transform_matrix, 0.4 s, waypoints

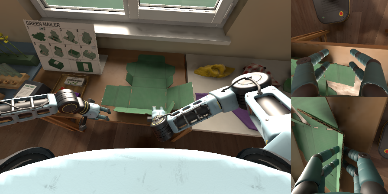R 343 -62 823, 57 -1 -82, -82 2 -57, 0, tips 19 -5 130, 19 8 130, -19 6 130, -19 -7 129. L 323 228 843, 9 -26 -96, 14 96 -25, 50, tips 19 33 131, 19 -33 131, -19 -33 131, -19 33 132. Base. Head 0 62. Camera 117 1 1444, 47 0 -88, 0 -100 0
right matrix: -0.021 -0.821 0.571 0.343 -1.000 0.017 -0.011 -0.062 0.000 -0.571 -0.821 0.823; gripper: 0.000; thumb: 0.019 -0.005 0.130; index: 0.019 0.008 0.130; middle: -0.019 0.006 0.130; ring: -0.019 -0.007 0.129
left matrix: -0.986 0.143 0.088 0.323 0.116 0.959 -0.260 0.228 -0.121 -0.247 -0.962 0.843; gripper: 0.050; thumb: 0.019 0.033 0.131; index: 0.019 -0.033 0.131; middle: -0.019 -0.033 0.131; ring: -0.019 0.033 0.132
base: 0.000 0.000 0.000
head: 0.002 1.082

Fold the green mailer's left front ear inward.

right matrix: -0.018 -0.821 0.571 0.343 -1.000 0.017 -0.007 -0.062 -0.003 -0.571 -0.821 0.823; thumb: 0.019 0.006 0.125; index: 0.019 -0.010 0.120; middle: -0.019 -0.014 0.118; ring: -0.019 0.010 0.120
left matrix: -0.996 0.045 0.083 0.307 0.024 0.969 -0.247 0.208 -0.091 -0.244 -0.966 0.812; middle: -0.019 -0.034 0.131
head: 0.000 1.081
